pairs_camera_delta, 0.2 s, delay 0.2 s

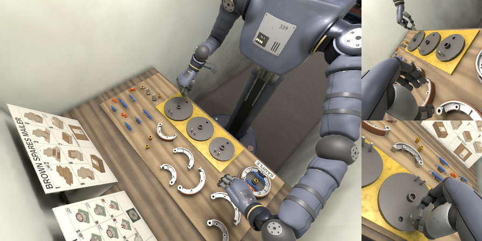R 28 -146 936, -3 55 83, -75 54 -38, 5, tips 15 33 124, 16 61 125, 7 45 63, -10 43 56, -22 42 51. L 180 255 627, -20 39 90, 24 91 -34, 40, tips 15 -19 124, 21 -74 126, 4 -74 125, -12 -75 122, -27 -77 109. Base. Camera 800, 3 -55 -83

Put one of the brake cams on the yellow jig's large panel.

R: position x=+8 y=+18 z=+21 rotation rx=-0.1 ry=+0.1 rz=-0.2 grip=-5 thumb thumb_x=+1 thumb_y=+11 thumb_z=-3 index index_x=+1 index_y=-10 index_z=-3 middle middle_x=+0 middle_y=+0 middle_z=+0 ring ring_x=+0 ring_y=+0 ring_z=+0 little little_x=+0 little_y=+0 little_z=+0 | L: position x=+0 y=+0 z=+0 grip=+1 thumb thumb_x=+0 thumb_y=+0 thumb_z=+0 index index_x=+0 index_y=+0 index_z=+0 middle middle_x=+0 middle_y=+0 middle_z=+0 ring ring_x=+0 ring_y=+1 ring_z=+0 little little_x=+0 little_y=+0 little_z=+0 | base forward=+0 left=+0 turn_left=+0.0
